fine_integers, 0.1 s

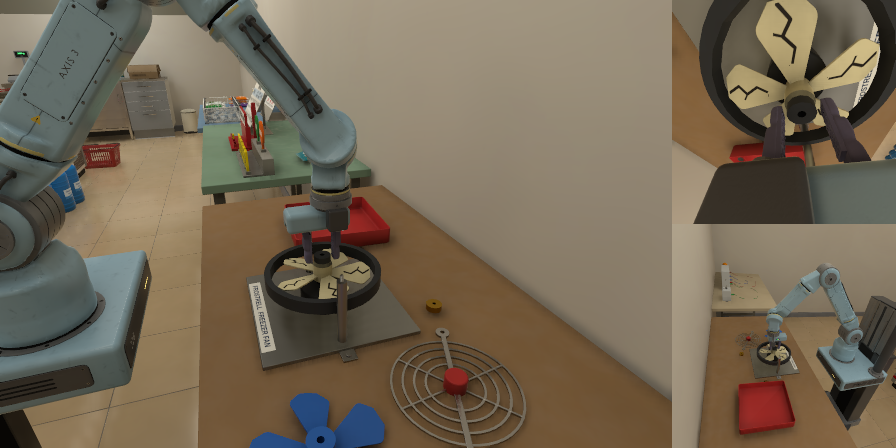R 528 -57 108, 0 0 -100, -100 2 0, 37. Base. Camera 356 -621 429, 28 87 -41, 95 -31 -2
52757,-5732,10775,-22001,22386,-7,3682,0,0,0

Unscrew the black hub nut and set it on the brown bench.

52494,-6613,10724,-15581,27253,-7,3682,3,-11,1
